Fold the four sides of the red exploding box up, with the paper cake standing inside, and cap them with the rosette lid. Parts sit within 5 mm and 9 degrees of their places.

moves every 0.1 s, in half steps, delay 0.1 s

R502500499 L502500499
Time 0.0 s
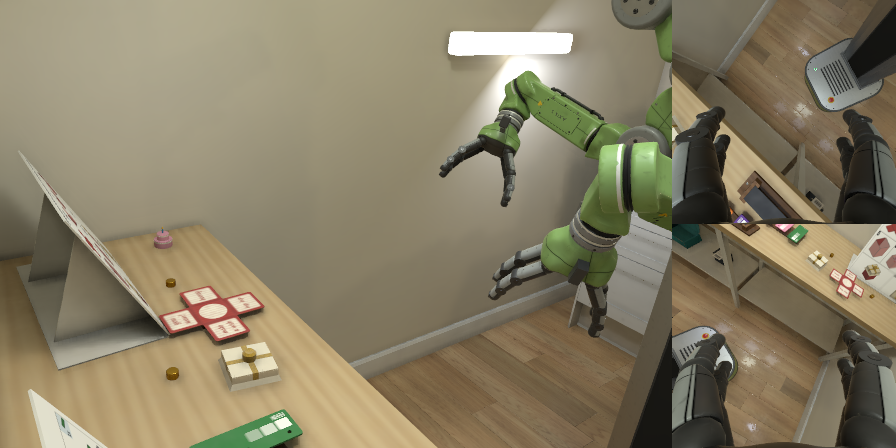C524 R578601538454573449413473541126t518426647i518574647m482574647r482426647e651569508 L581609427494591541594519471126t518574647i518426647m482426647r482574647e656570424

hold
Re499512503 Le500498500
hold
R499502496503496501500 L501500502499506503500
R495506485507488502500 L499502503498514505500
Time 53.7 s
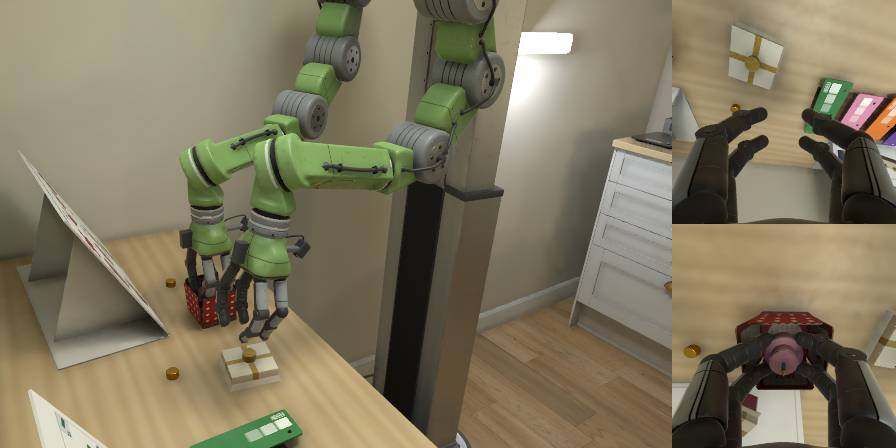C524 R443647486500600501559500419023t519481645i518519645m482518645r482481645e481572552 L469626428481597482568500426037t518527646i518474647m482474646r482526646e538572492

R501532502i502473487m502474488r502528487
R503524503i502473487m502474488r502528487
R501514502i502473487m502474488r502528487
R501506502i502473487m502474488r502528487
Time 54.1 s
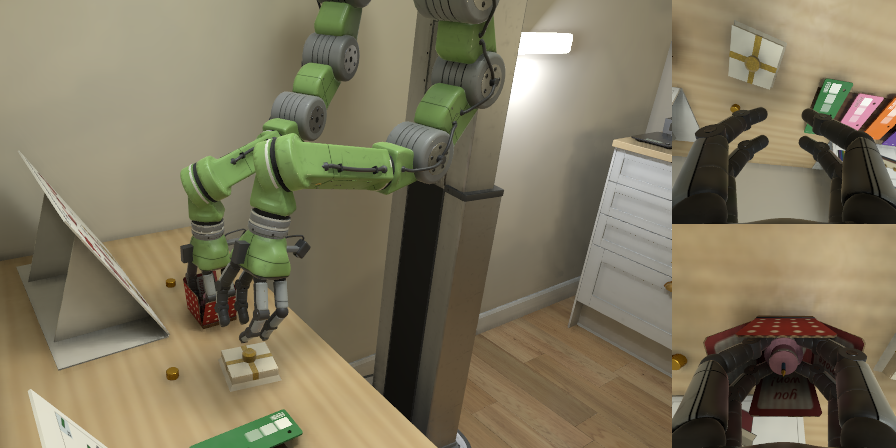C524 R443653486500600500559500419023t519481645i518519645m482518645r482481645e480572551 L469626428481597482568500426037t518527646i518474647m482474646r482526646e538572492

Ri502473487m502474488r502528487
Ri502473487m502474488r502528487
Ri502473487m502474488r502528486
Rt499508497i501485495m501486495r501515495
Rt500499500i500499500m500499500r500501500
Ri500501500m500501500r500499500
Rt500499500i500501500m500501500r500499500
Rt500499500i500502500m500502500r500499500
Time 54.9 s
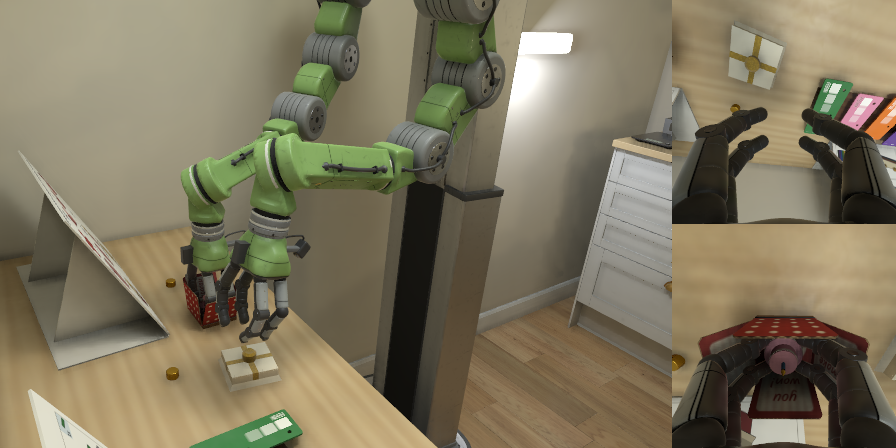C524 R443654486500600500559500419026t519479645i518521646m482520645r482479646e480573551 L469626428481597482568500426037t518527646i518474647m482474646r482526646e538572492

Rt500498500i500502500m500502500r500498500
Rt500497500i500502500m500502500
Ri500502500m500502500r500498500
Rt500499500
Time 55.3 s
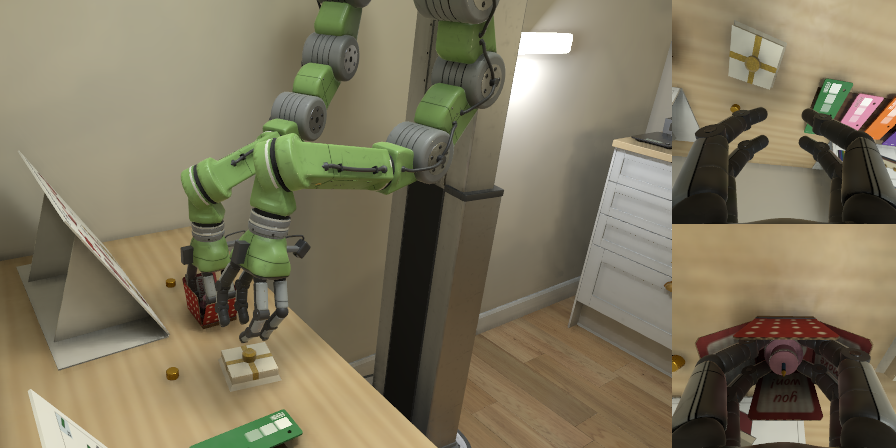C524 R443654486500600500559500419031t519477646i518523646m482522645r482477646e480573551 L469626428481597482568500426037t518527646i518474647m482474646r482526646e538572492

Rt500501500
R501490502i500499500m500500499
R501478502i500499500
R501468502t500494500i500505500m500506500r500494500
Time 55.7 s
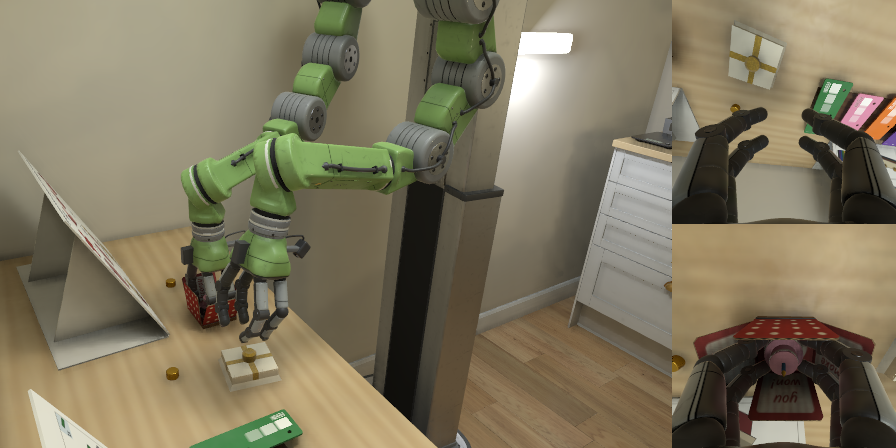C524 R443654486500600500559500419032t519476645i518524646m482523645r482476646e480573551 L469626428481597482568500426037t518527646i518474647m482474646r482526646e538572492

R501462502t500487501i500513501m500513502r500487501
R501466502t500482501i500518501m500518502r500482501
R501468502t499481501i500520501m500520501r500481500
R501472502t499482500i500520500m500520500r500481500
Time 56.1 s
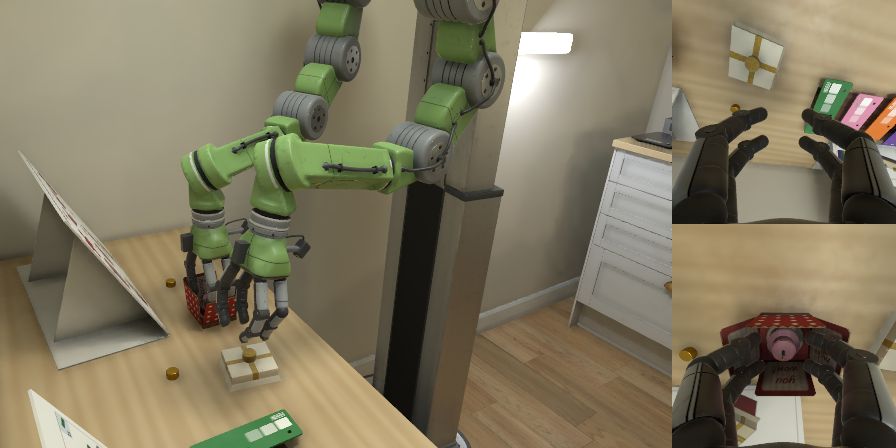C524 R443647486500600500559500419054t519464646i518534647m482534646r482465647e481572552 L469626428481597482568500426037t518527646i518474647m482474646r482526646e538572492

R501472504t500482500i500519500m500520500r500481500
R501472502t500484500i500519500m500519500r500481500
R501474504t500486501i500517500m500517500r500483500
R501480502t500489499r500489499
